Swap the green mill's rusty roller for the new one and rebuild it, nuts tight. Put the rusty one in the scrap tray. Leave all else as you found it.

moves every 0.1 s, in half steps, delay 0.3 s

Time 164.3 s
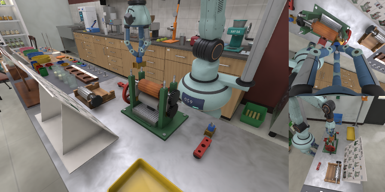C531 R494530381500600501427499569007t500489646i510505647m490505647e566451427

R552500387
R549500389
R549502389
R549508389
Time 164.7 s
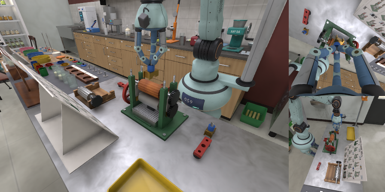C531 R505530357500600501427499569007t500489646i510505647m490505647e562453421

R549518391
R541550412500500500500
R530582435
R516604464
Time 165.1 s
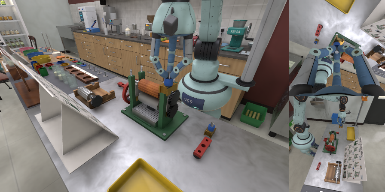C531 R515531332500600501427499569007t500489646i510505647m490505647e559458408

R508618487
R502622498
R500622502
R498618502
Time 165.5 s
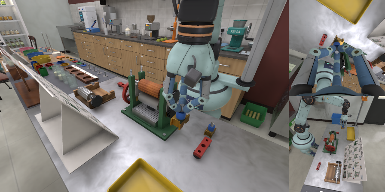C531 R521550320500600502427499569007t500489646i510505647m490505647e557465396

R500608502
R500586502
R500558502
R500536502
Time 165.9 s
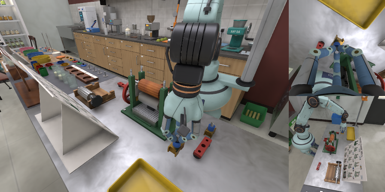C531 R521576320500600501427499569007t500489646i510505647m490505647e553471389

R500526502500500500500t500509495i487494492m513493492
R500514500t500503499i496498498m504497498
R500506500t500499500i501500500m499500500
Rt500497500i503501500m498501500
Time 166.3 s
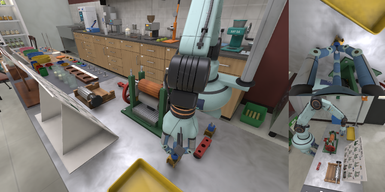C531 R521589320500600501427499569007t500489646i510505647m490505647e551476384

Rt500495500i504502500m496502500
Rt500493500i506504500m494504500
Rt500496500m493504500
R500498500i503502500m493505501
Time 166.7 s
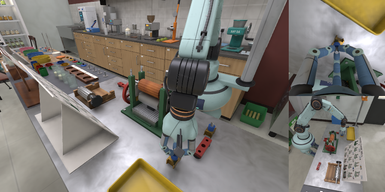C531 R521590320500600501427499569011t500486646i511506646m489506647e550477383

R500478500i501500500m498501500
R500454500500496500500t500494500i506503500m495503500
R500428500500482500500t500482500i516509500m486508500
R498410500500466500500t500471500i525515500m476514500
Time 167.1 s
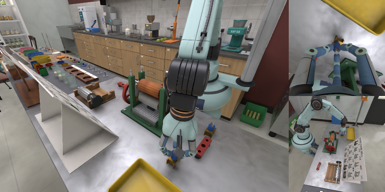C531 R521589320500600501427499569023t500481646i516509646m482510646e550477383

R498396500500456498500t500474500i523514500m477513500
R500390498500452498500
R500388498500450498500
R500390504500450498500
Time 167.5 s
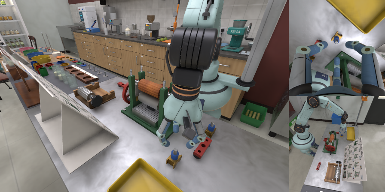C531 R521572320500600501416499555064t500459647i534520647m466520647e553471388

R493402523500448498500
R484420546500444500500
R475448574500444500500
R468476597502448498500
